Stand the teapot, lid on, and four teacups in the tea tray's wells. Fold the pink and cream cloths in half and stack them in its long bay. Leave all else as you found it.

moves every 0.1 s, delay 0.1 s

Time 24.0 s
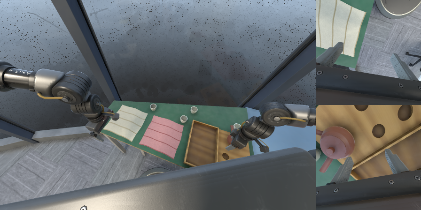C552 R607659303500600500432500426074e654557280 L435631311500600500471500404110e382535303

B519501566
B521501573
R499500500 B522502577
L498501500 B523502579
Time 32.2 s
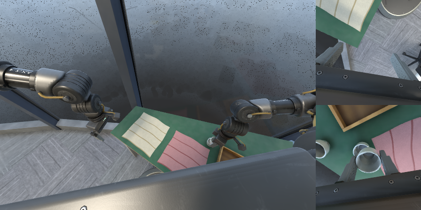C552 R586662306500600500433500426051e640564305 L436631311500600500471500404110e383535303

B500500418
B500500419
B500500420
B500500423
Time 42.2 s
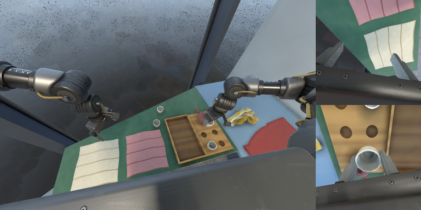C552 R582655332501600500410501456050e633559315 L436631311500600500471500404110e382535303

R499533480500497501500
R500526491
R500514498
hold
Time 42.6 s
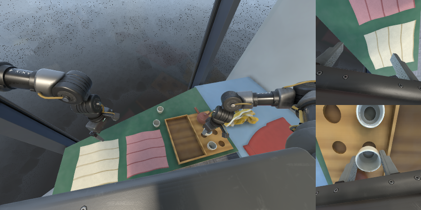C552 R582668325500600500412500452050e633567313 L436631311500600500471500404110e382535303

hold
R500499500
hold
R500504500
R500512500
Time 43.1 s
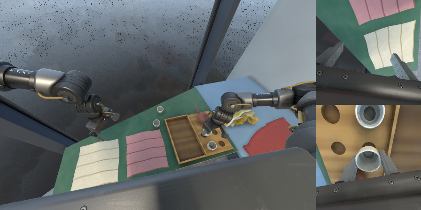C552 R582669325500600500412500452050e633568313 L436631311500600500471500404110e382535303

R499517500500499499500
R499516500
R499512501500500500500 L500500500
R500508500
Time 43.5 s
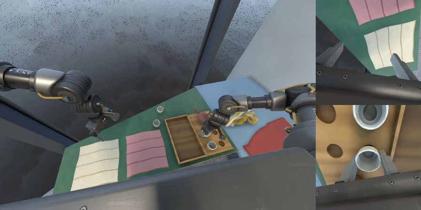C552 R581675325501600500413500452050e631571314 L436631311500600500471500404110e382535303

R500504500500500500516
hold
hold
hold
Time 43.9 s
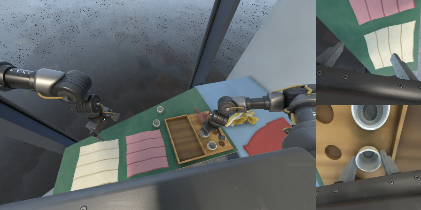C552 R581676325500600500412500452060e631572314 L436631311500600500471500404110e382535303

hold
hold
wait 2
R500487500
R498472500
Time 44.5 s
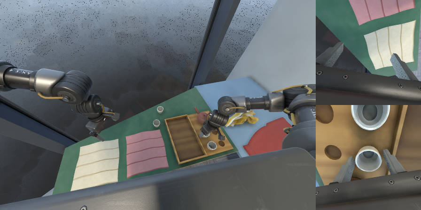C552 R581676325501600500412500452066e631572314 L436631311500600500471500404110e382535303

R494457501e503475504
R486453502500498500500e496473511
R470466507500495500500
R454483512500492500503
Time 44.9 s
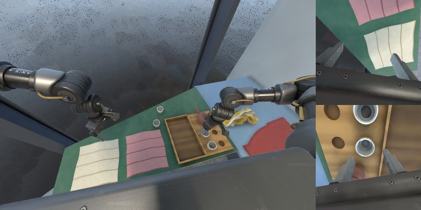C552 R577659326500600500413500450066e632564316 L436631311500600500471500404110e382535304

R445496514499491499500
R442500515499491499500
R442500513500491500500e442502534
R443500512500492501503e441492530
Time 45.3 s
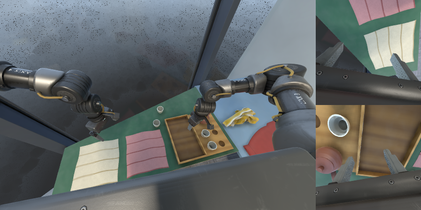C552 R555657331501600499420500440069e613564330 L436631311500600500471500404110e383534303

R443499513500491501500e440490526
R444500514500491500500e442497520
R444500514500491500500e444500515
R443500514500491500500
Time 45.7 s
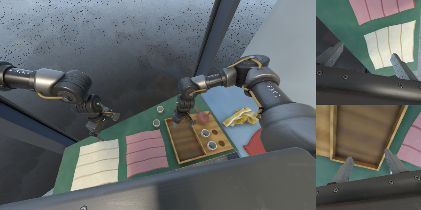C552 R532657336501600500428500430072e588562341 L436631311500600500471500404110e382535303

R444500513500491500500
R444501513501491501504
R447509512501492501500
R454517511500493500500
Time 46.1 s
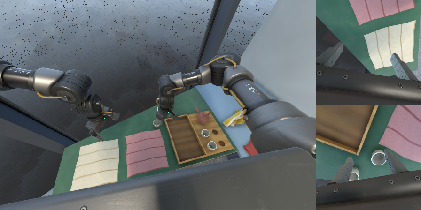C552 R508657342500600500438500422072e565562344 L436631311500600500471500404110e382534303

R471521507500495500500
R486520504e483511496
R497513501
hold
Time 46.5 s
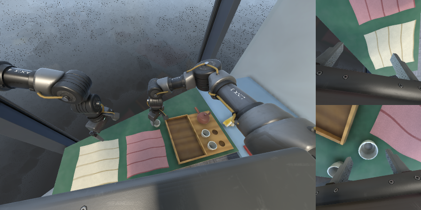C552 R498666344501600499443500418076e551568342 L436631311500600500471500404110e383535303

hold
hold
R500500500
R501505500
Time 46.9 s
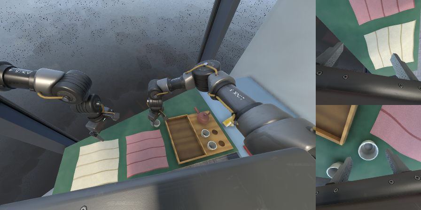C552 R497666344500600500443500418076e551568342 L436631311500600500471500404110e382535303

R502514500
R502521500
R501521500
R500518500
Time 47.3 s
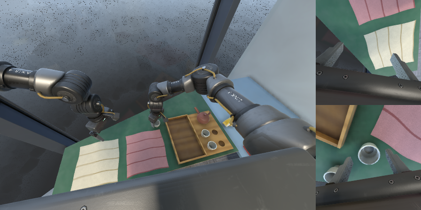C552 R498672344500600500443500418076e550572341 L436631311500600500471500404110e382535303

R499513500
R500509499
R500506499
R500504500
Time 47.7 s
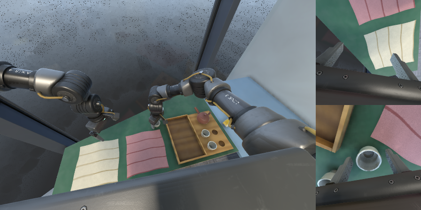C552 R498678344500600500443500418076e549576340 L436631311500600500471500404110e382535303

hold
hold
R500499500500500500470
hold
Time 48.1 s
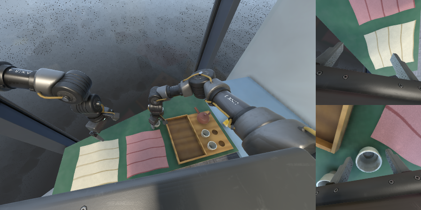C552 R498678344500600500443500418076e549577340 L436631311500600500471500404110e382535303

hold
hold
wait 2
R501500500500500500493
R501500500500500500504
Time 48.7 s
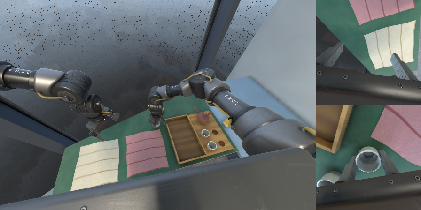C552 R498678344500600500442500418051e549577340 L436631311500600500471500404110e382535303

hold
hold
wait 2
R502487499
R506474498e511481506
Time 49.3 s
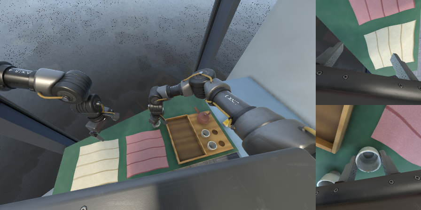C552 R498678344501600500443500418051e549577340 L436631311500600500471500404110e382535303

R517463495e522472509
R529461490e534470509
R541468486
R549479484
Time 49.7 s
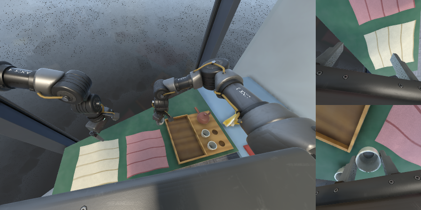C552 R507663341500600501443500418051e558567343 L436631311500600500471500404110e383534303

R555489483
R555495483
R555499482e553496491
R555500481e553495488
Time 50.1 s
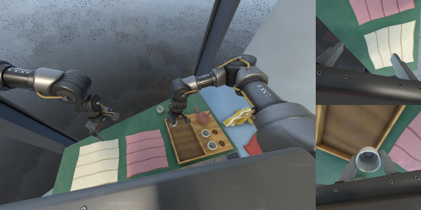C552 R528659335500600500442500418051e579563343 L436631311500600500471500404110e382534303

R555500481500500500500
R556500482
R555500482
R555500482
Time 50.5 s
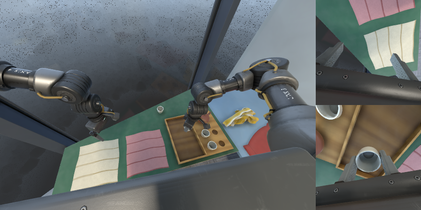C552 R552659327500600500443500418051e602562336 L436631311500600500471500404110e382534303

R555500482
R554500483e554493461
R555500482
R555500482
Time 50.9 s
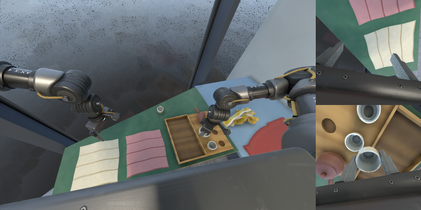C552 R574659320500600500443500418051e625561322 L436631311500600500471500404110e382535303

R555500482
R554502482
R550509484
R545516486
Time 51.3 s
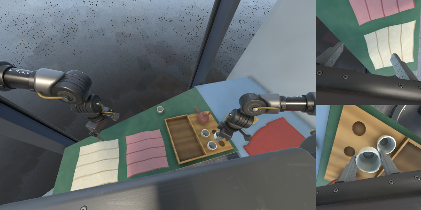C552 R597660313500600500443500418051e645559300 L436631311500600500471500404110e382535303

R530520491
R514519496
R504512499
R501505500
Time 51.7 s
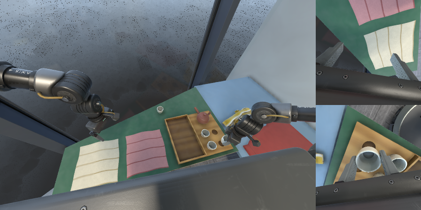C552 R607668310500600500443500418051e651560288 L436631311500600500471500404110e382535303

hold
hold
R499508498
R499516498
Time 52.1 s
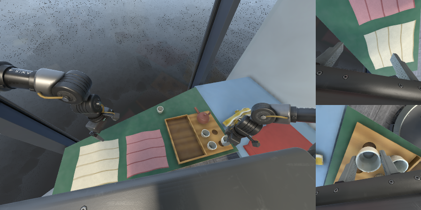C552 R608668310500600500443500418051e651560288 L436631311500600500471500404110e382535303

R499518499
R500514500
R500509500
R500506499500500500515
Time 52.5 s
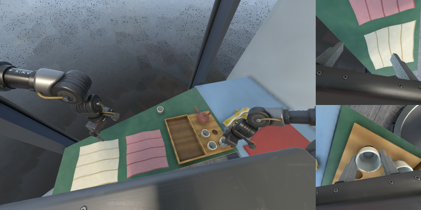C552 R607675310500600500443500418051e649563291 L436631311500600500471500404110e382535303

hold
hold
hold
hold
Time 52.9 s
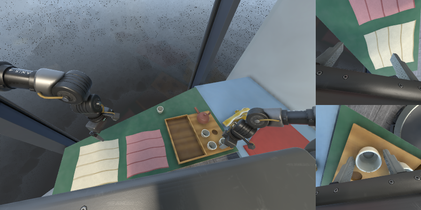C552 R607676310500600500443500418066e649564291 L436631311500600500471500404110e382535303

R500500500
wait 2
R500487500
R498473501
R492461505
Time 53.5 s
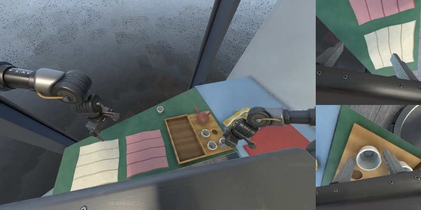C552 R607673310500600500442500418066e649563291 L436631311500600500471500404110e382535303

R484460510
R470473519
R458490528500500500503
R452499532
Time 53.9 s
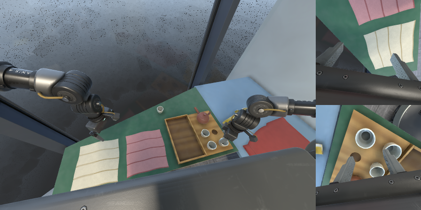C552 R598660316500600500442500418066e649559294 L436631311500600500471500404110e382535304

R452500532
R452499531e457503551
R452499529
R452500530
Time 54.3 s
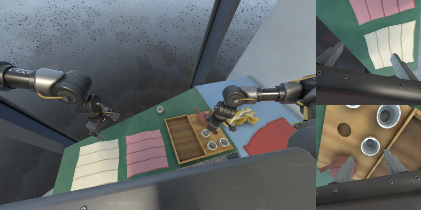C552 R579660328500600500442500418069e633562314 L436631311500600500471500404110e382535303

R452500531
R452500532500500500503
R452500531
R452500531e453499526
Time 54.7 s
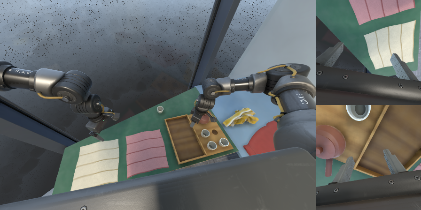C552 R559660340500600500442500418072e614563330 L436631311500600500471500404110e382535303

R452499531
R453499531
R452500531
R452500531
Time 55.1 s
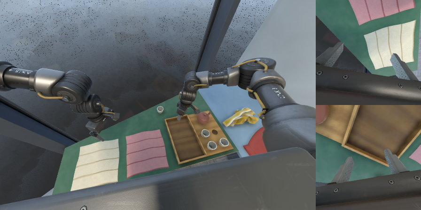C552 R539660353500600500442500418072e594563339 L436631311500600500471500404110e382535303

R453500530500500500503
R454500530
R454500530501500500504
R455503530
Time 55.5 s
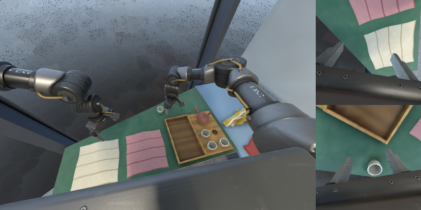C552 R519660366500600499442500418076e572565344 L436631311500600500471500404110e382535303

R459508527
R472513518
R486515510
R496511504
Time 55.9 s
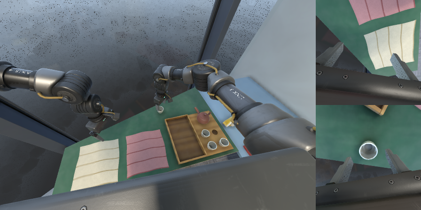C552 R505664374501600499442500418076e550568342 L436631311500600500471500404110e383535303

hold
hold
R500500500
hold
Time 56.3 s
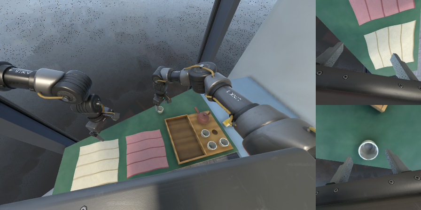C552 R504666375500600500442500418076e547570341 L436631311500600500471500404110e382535303

R500505500
R502515500
R502521500
R501522500e493512495
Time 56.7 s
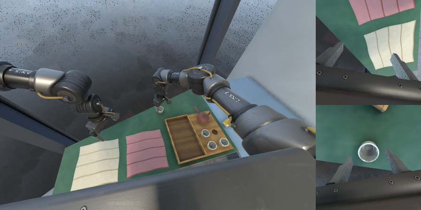C552 R505670375500600500442500418076e546572341 L436631311500600500471500404110e382535303

R501518500e494509496
R500514500
R500509500
R500506500
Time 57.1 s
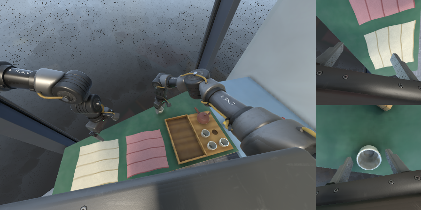C552 R505677375500600500442500418076e543576339 L436631311500600500471500404110e383535303

R501504500
hold
hold
R500500499500500501470
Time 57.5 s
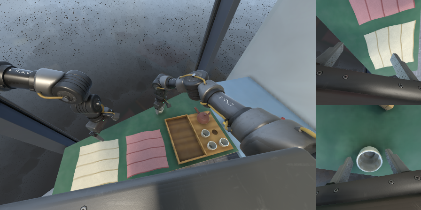C552 R505678375500600500442500418076e542578338 L436631311500600500471500404110e382535303

hold
R500500500
hold
hold
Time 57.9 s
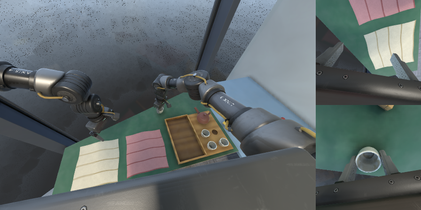C552 R505678375499600500442500418051e543578339 L436631311500600500471500404110e382535303

hold
R500500500500500500494
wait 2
R501487499
R504473498
R513459495
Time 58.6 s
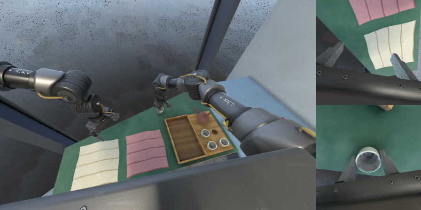C552 R505677375500600500442500418050e544577339 L436631311500600500471500404110e383535303

R522455489
R533458484e551468510
R542468480
R548479477
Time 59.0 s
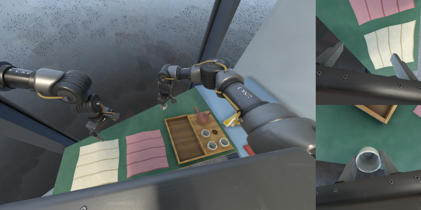C552 R513660371500600501442501418050e561564344 L436631311500600500471500404110e382535303

R550487475
R552493475
R553497475
R553499474
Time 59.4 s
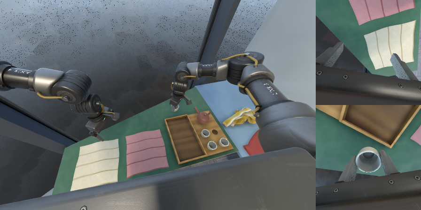C552 R533653362499600501442500418050e585559342 L436631311500600500471500404110e382534303

R552500474e550496481
R552500475e549493478
R551500475
R551500475
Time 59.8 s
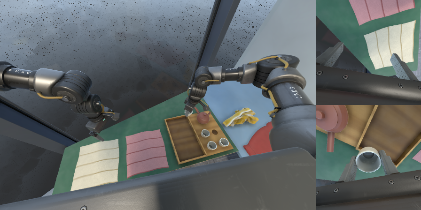C552 R555653352499600501442500418050e607558334 L436631311500600500471500404110e382535303

R552500475
R552501475
R552502475
R550505476
